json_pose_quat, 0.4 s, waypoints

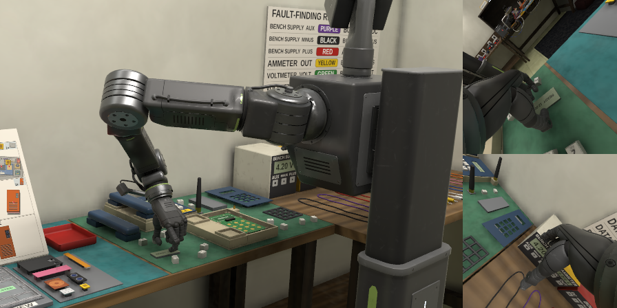R 427 -279 168, 0 0 -100, 98 17 0, 81, tips 13 -10 103, 18 89 104, 3 90 105, -11 90 102, -24 88 86. L 330 292 12, 0 0 -100, 99 -10 0, 24, tips 13 -14 91, 13 -65 91, 5 -37 63, -8 -34 56, -18 -33 50. Base. Camera -717 1120 526, 70 -68 -21, -69 -72 5
{"right": {"position": [0.427, -0.279, 0.168], "rotation": [0.001, 0.643, 0.766, 0.001], "gripper": 0.081, "thumb": [0.013, -0.010, 0.103], "index": [0.018, 0.089, 0.104], "middle": [0.003, 0.090, 0.105], "ring": [-0.011, 0.090, 0.102], "little": [-0.024, 0.088, 0.086]}, "left": {"position": [0.330, 0.292, 0.012], "rotation": [0.000, -0.742, -0.670, -0.001], "gripper": 0.024, "thumb": [0.013, -0.014, 0.091], "index": [0.013, -0.065, 0.091], "middle": [0.005, -0.037, 0.063], "ring": [-0.008, -0.034, 0.056], "little": [-0.018, -0.033, 0.050]}, "base": [0.000, 0.000, 0.000]}

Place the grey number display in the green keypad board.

{"left": {"position": [0.329, 0.291, -0.006], "rotation": [0.000, -0.745, -0.667, 0.000], "middle": [0.005, -0.037, 0.062], "little": [-0.017, -0.033, 0.050]}}
